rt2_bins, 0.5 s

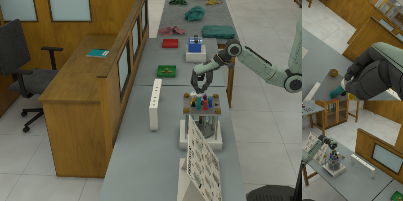R 546 39 322, 12 3 -99, 99 2 12, 0, tips 19 44 148, 31 64 150, 8 59 147, -13 49 74. Base. Camera 589 1632 1151, 11 -87 -49, -99 -11 -3

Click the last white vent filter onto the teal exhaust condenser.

0 128 128 156 128 128 128 254 128 123 130 129 133 129 129 133 129 128 128 128 128 128 128
